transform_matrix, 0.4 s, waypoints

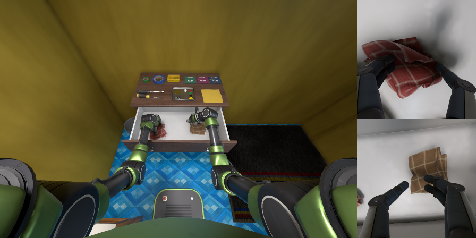R 635 -122 102, 38 -1 -93, -1 -100 1, 31, tips 0 -25 146, 12 23 146, -12 23 146. L 634 176 7, -1 -2 -100, 95 -30 0, 85, tips 0 50 146, 12 -52 146, -12 -52 146. Base. Head 0 54. Camera 107 0 883, 58 0 -81, 0 -100 0
right matrix: 0.927 -0.011 0.376 0.635 -0.008 -1.000 -0.010 -0.122 0.376 0.007 -0.927 0.102; gripper: 0.031; thumb: 0.000 -0.025 0.146; index: 0.012 0.023 0.146; middle: -0.012 0.023 0.146
left matrix: 0.302 0.953 -0.008 0.634 0.953 -0.302 -0.017 0.176 -0.018 -0.002 -1.000 0.007; gripper: 0.085; thumb: 0.000 0.050 0.146; index: 0.012 -0.052 0.146; middle: -0.012 -0.052 0.146
base: 0.000 0.000 0.000
head: -0.001 0.948

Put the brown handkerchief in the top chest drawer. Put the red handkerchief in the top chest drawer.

right matrix: 0.928 -0.012 0.373 0.635 -0.007 -1.000 -0.015 -0.122 0.373 0.011 -0.928 0.102; middle: -0.012 0.024 0.146
left matrix: 0.301 0.953 -0.011 0.629 0.953 -0.301 -0.016 0.177 -0.019 -0.006 -1.000 0.005; gripper: 0.089; thumb: 0.000 0.053 0.145; index: 0.012 -0.057 0.147; middle: -0.012 -0.049 0.147
head: -0.001 0.958
